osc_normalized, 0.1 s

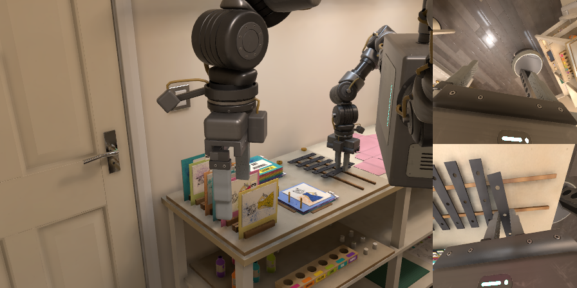R 203 -519 848, 0 -1 -100, -84 54 0, 21. L 383 501 1247, 0 0 -100, 0 -100 0, 110. Base. Camera 258 1029 1521, 25 -90 -35, -97 -25 -4

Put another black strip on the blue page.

[0.050, 0.073, 0.029, -0.007, 0.005, 0.113, 1.00, 0.000, 0.000, 0.000, 0.000, 0.000, 0.000, -1.00, 0.000, 0.000, 0.000]
